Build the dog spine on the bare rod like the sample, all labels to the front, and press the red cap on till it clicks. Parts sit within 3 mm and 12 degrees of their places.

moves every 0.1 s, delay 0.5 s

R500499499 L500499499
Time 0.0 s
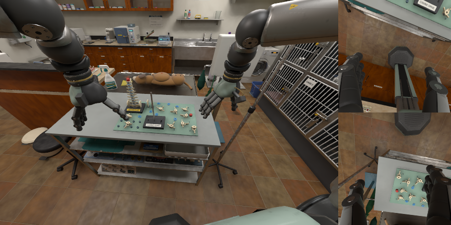C543 R555580344500600501401500483126t500425645i523574647m500574647r477574647e601492284 L441570321500600500599500516126t500576645i523426647m500426647r477426647e396487259

hold
R501499498
R503498498501501500500 L499500498
R505496499501502501500
R508495498501502501500
R510495498501502501500
R512495498501503502500e506499491
R514494498502504502500e507499489
R515493497502504502500e510501488
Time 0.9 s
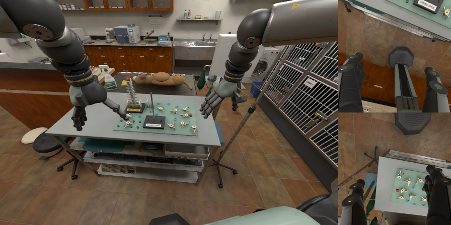C543 R556579344499600501401500484126t500425645i523574647m500574647r477574647e602492283 L441570320500600500599500516126t500576645i523426647m500426647r477426647e396487259

R516493496502505503500e512503487
R518494495502505503500e513503486
R519494494502505504500e514505485
R518494494501505504500e515506484
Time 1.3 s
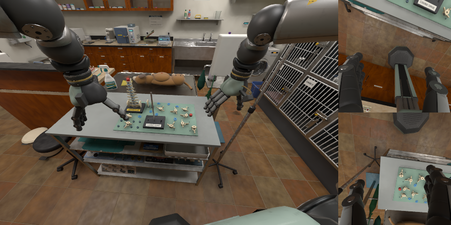C543 R561577344497600503401497488126t500425645i523574647m500574647r477574647e605492280 L441570320500600500599500516126t500576645i523426647m500426647r477426647e396487259

R519495493501505505500e516508484
R518497492502505505500e517510482
R517498491502505506500e518513481
R515499491502505507500e518515482
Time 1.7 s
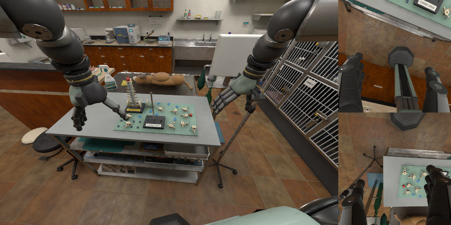C543 R567575343493600506400494494126t500425645i523574647m500574647r477574647e611493273 L441570321500600500599500516126t500576645i523426647m500426647r477426647e396487259

R513501491501505508500e517516483
R511503490501504508500e517519484
R508504490501503509500e518522485
R505505491501502509500e517524487
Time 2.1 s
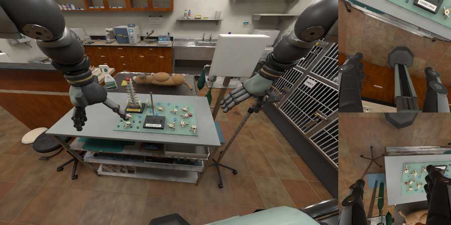C543 R576573340485598510401485503126t500425645i523574647m500574647r477574647e619497265 L441570321500600500599500516126t500576645i523426647m500426647r477426647e395487259

R501507491501501510500e516526489
R497508491501500510500
R493508492501499510500
R489509494500498511500
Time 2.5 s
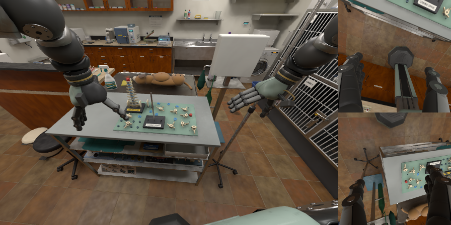C543 R582574336474596513404473509126t500425645i523574647m500574647r477574647e627505256 L441570321500600500599500516126t500576645i523426647m500426647r477426647e395487259

R485508495500497510500e510530502
R481508495501496510500e508531504
R478507496501495510500e507532507
R476505497501494509500e504529512
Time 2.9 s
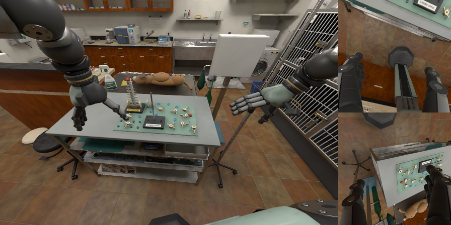C543 R582578333460590515410458509126t500425645i523574647m500574647r477574647e635518250 L441570321500600500599500516126t500576645i523426647m500426647r477426647e395487259

R474505497501493508500e503528515
R472504498502492507500e501527518
R470502498502491507500e499524521
R468501498502490506500e497521523
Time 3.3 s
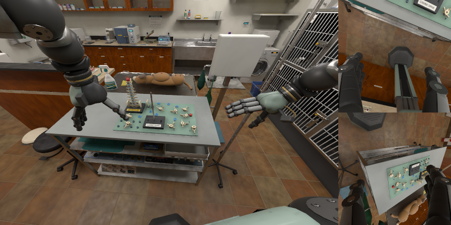C543 R575582332445582514417444504126t500425645i523574647m500574647r477574647e639531250 L441570321500600500599500516126t500576645i523426647m500426647r477426647e395487259

R467499497503490505500e495516525
R466499496503489504500e493515525
R466497495503489503500e491510528 Le501500502
R467496495503489501500e490504528
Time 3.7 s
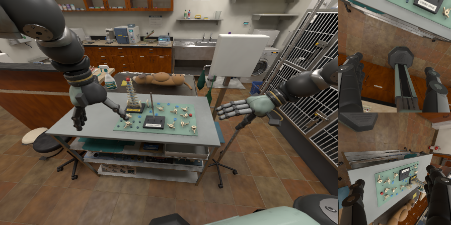C543 R563584331434575509425435494126t500425645i523574647m500574647r477574647e641543255 L441570321500600500599500516126t500576645i523426647m500426647r477426647e395487259

R468495493504488500500e489500528
R469495492504488499500e488498529
R471496491504488498500e485493527
R474496491505488497500e487488525
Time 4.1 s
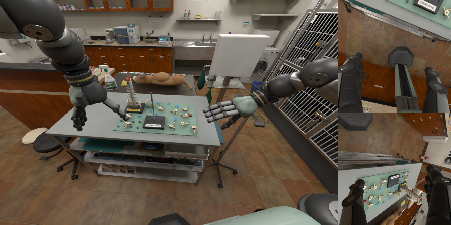C543 R548584330428570500432430480126t500425645i523574647m500574647r477574647e639551266 L441570321500600500599500516126t500576645i523426647m500426647r477426647e395487259

R476495491505489496500e485485524
R479496491505490495500e484483522
R482497491505490494500e485480520
R485498492505491493500e484477518
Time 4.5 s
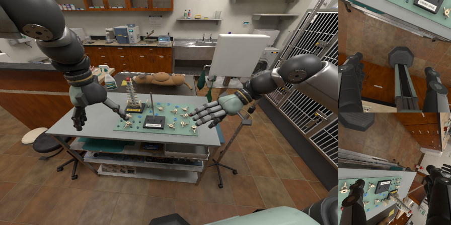C543 R535582328430571491436432464126t500425645i523574647m500574647r477574647e635551277 L441570321500600500599500516126t500576645i523426647m500426647r477426647e395487259

R488499493505492492500e485475515
R491499493506492492500e485475512
R494498494506493492500e485474509
R497498496506494491500e486473507
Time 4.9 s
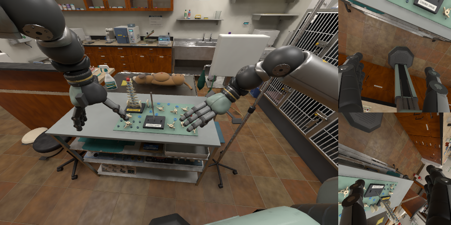C543 R525581324437576485439440448126t500425645i523574647m500574647r477574647e629545288 L441570320500600500599500516126t500576645i523426647m500426647r477426647e395487259

R499499497506495491500e485472504
R501499498506496491500e486472501
R503498499505497491500e487473500
R505498500505498492500e488475498
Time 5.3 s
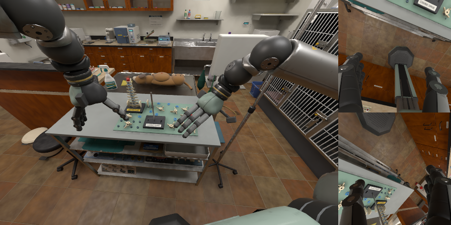C543 R520581322449584484440452436126t500425645i523574647m500574647r477574647e622534294 L441570320500600500599500516126t500576645i523426647m500426647r477426647e396487259

R506498501505498492500e489475496
R508497501505498492500e488476495
R508497502505499492500e489478494
R509496502505500493500e490480493
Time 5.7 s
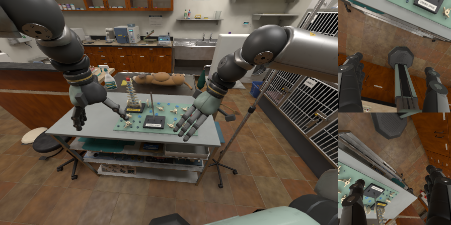C543 R521580321462592489439466428126t500425645i523574647m500574647r477574647e617522295 L441570320500600500599500516126t500576645i523426647m500426647r477426647e396487259

R509496502505500493500e491481493
R509496502504500493500e491482493
R508496502503500494500e492484493
R508496502503500495500e493486493
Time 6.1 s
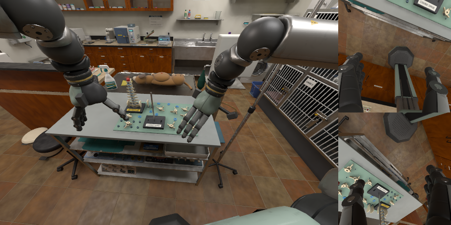C543 R524580322472596493438477425126t500425645i523574647m500574647r477574647e612511293 L441570320500600500599500516126t500576645i523426647m500426647r477426647e396487259

R507496501503501496500e495488494
R507496501503501496500e495490494
R506497501502500497500e495492495
R504497500502500498500e496494497
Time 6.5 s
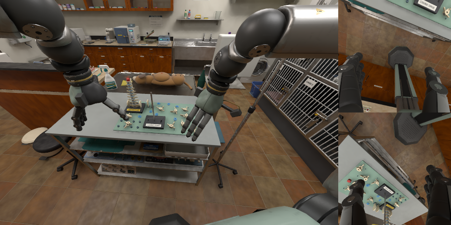C543 R528579324484599501436490423126t500425645i523574647m500574647r477574647e608503290 L441570321500600500599500516126t500576645i523426647m500426647r477426647e396487259

R503497500501501498500e497495498
hold
R501499499
R500499499501500500500
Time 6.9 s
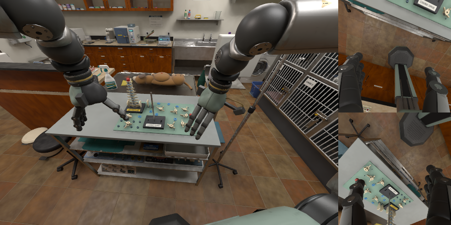C543 R532577325490599505435497424126t500425645i523574647m500574647r477574647e606498287 L441570321500600500599500516126t500576645i523426647m500426647r477426647e396487259

hold
R500499498
hold
hold
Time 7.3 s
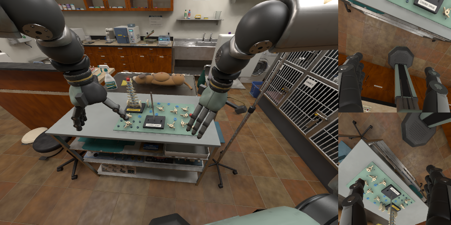C543 R533577326492600506435499424126t500425645i523574647m500574647r477574647e605496285 L441570321500600500599500516126t500576645i523426647m500426647r477426647e396487259

hold
R499499498
hold
R500499498
R500499498
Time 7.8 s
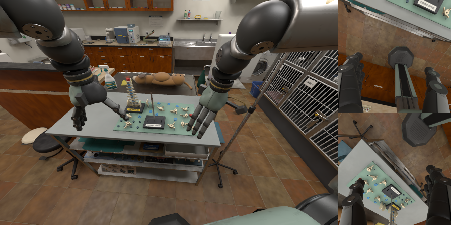C543 R533576326492599507435500424126t500425645i523574647m500574647r477574647e606496285 L441570321500600500599500516126t500576645i523426647m500426647r477426647e396487259

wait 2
L500499499500499500500
L500499498500497500500
L499499497500494500500
L499500497501490500500
L498500497501486499500e497501499
L498499496500484499500
L498499495500482500500
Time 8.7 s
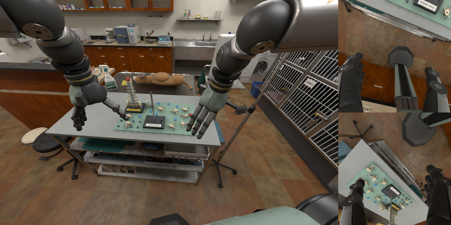C543 R533576325492599507435500424126t500425645i523574647m500574647r477574647e606496285 L441570321500600500599500517126t500576645i523426647m500426647r477426647e396487259

L498499495501478500500e496501497
L498499495501475499500e496501495
L497499494501474499500e495502496
L497499493500472499500e494503497
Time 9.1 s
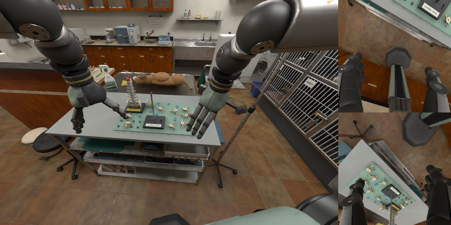C543 R533576325492599507435500424126t500425645i523574647m500574647r477574647e606496285 L440570320500600501595499531126t500576645i523426647m500426647r477426647e394487258

L497499494500470499500e494503497
L497500494501469498500e493503496
L497500494501468498500e492503496
L496499493500467498500e493503496
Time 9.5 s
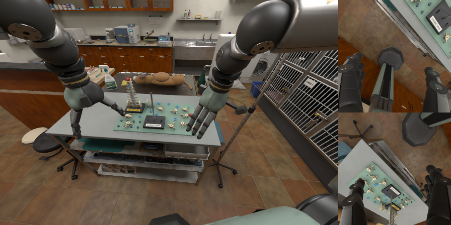C543 R533577325492599507435500424126t500425645i523574647m500574647r477574647e606496285 L440570318501600502580498560126t500576645i523426647m500426647r477426647e392488257

L496499493500466498500e494504496
L497499493500467498500e494504496
L498500493500467498500e494504497
L497500494500469498500e495503497
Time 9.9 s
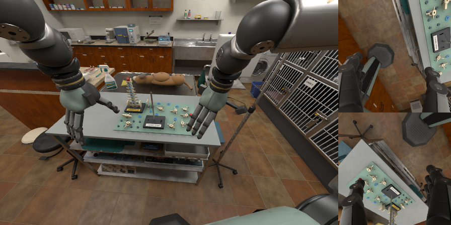C543 R533576325492599507435500424126t500425645i523574647m500574647r477574647e606496285 L438570316502600503546496589126t500576645i523426647m500426647r477426647e389489254

L497500494500470498500e495503497
L497500494500471498500e495503497
L498499495500473498500e495503497
L498499495500475498500e496503497
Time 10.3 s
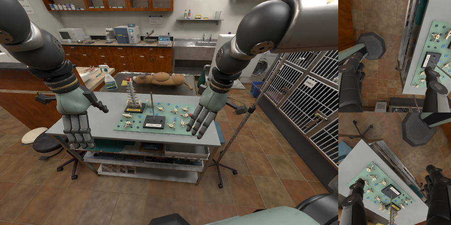C543 R533577325492599507435500424126t500425645i523574647m500574647r477574647e606496285 L437570314503600505497495600126t500576645i523426647m500426647r477426647e386491252

L498500495500477498500e496503497
L498500495500480498500e496503498
L499500496500483498500e497502499
L499500497500486499500
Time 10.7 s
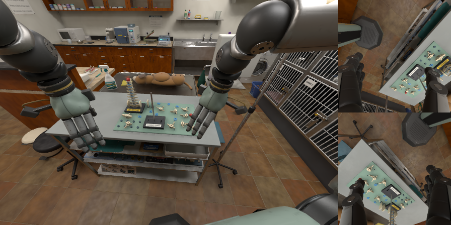C543 R533577326492599507435500424126t500425645i523574647m500574647r477574647e606496285 L436570312504600506453496588126t500576645i523426647m500426647r477426647e383492250

L499499497500489499500
L500499497500492499500
hold
L500500499500499500500
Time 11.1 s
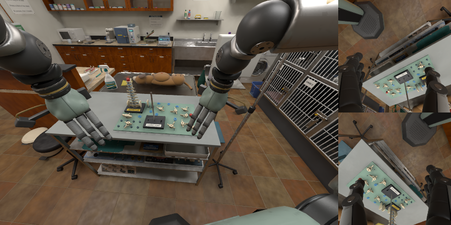C543 R533576326492599507435500424126t500425645i523574647m500574647r477574647e606496285 L435570310505600508425498566126t500576645i523426647m500426647r477426647e381493248

hold
hold
hold
hold
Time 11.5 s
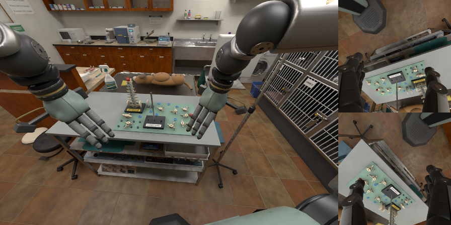C543 R533577326492599507435500424126t500425645i523574647m500574647r477574647e606496285 L434570310505599509415500552126t500576645i523426647m500426647r477426647e380494247

L501499498
L501498497
hold
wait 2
B502501500
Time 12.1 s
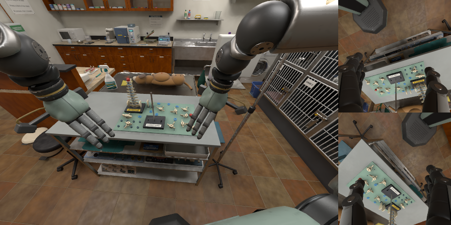C543 R533577326492599507435500424126t500425645i523574647m500574647r477574647e606496285 L434570310505599509414500551126t500576645i523426647m500426647r477426647e380494247

B507504499
B515509499
B524514498
B533518497
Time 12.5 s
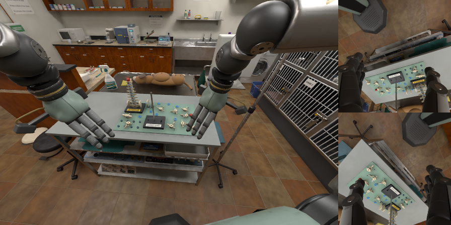C543 R533577326492599507435500424126t500425645i523574647m500574647r477574647e606496285 L434570309505599509414500551126t500576645i523426647m500426647r477426647e380494247

B540522497
B546525497
B549527496
B553529495
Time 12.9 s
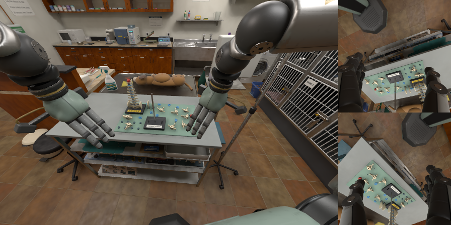C542 R533577326492599507435500424126t500425645i523574647m500574647r477574647e605496286 L434570310505599509414499551126t500576645i523426647m500426647r477426647e379494248

B556531495
B556531496
B556531496
B554530496
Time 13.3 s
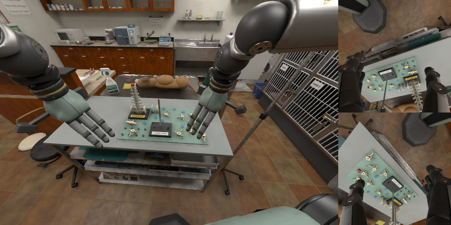C543 R533577326492599506435500424126t500425645i523574647m500574647r477574647e607496283 L434570310505600509414500551126t500576645i523426647m500426647r477426647e382494245

B550528496
L502498496 B546526496
B540523496
B533519497
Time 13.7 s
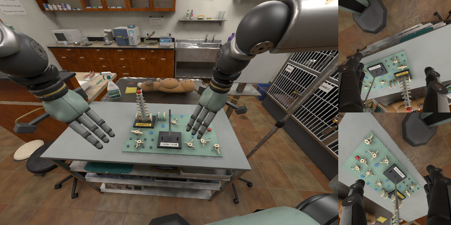C543 R533577326492599507435500424126t500425645i523574647m500574647r477574647e608496283 L434570309505599509414500551126t500576645i523426647m500426647r477426647e382494245

B526514498
B517509499
B508505499
hold
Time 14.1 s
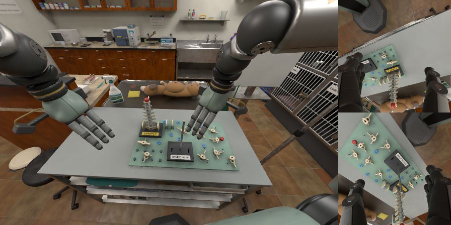C543 R533577325492600506435500424126t500425645i523574647m500574647r477574647e608496282 L435570309505600508414500551126t500576645i523426647m500426647r477426647e381494244

hold
hold
hold
hold
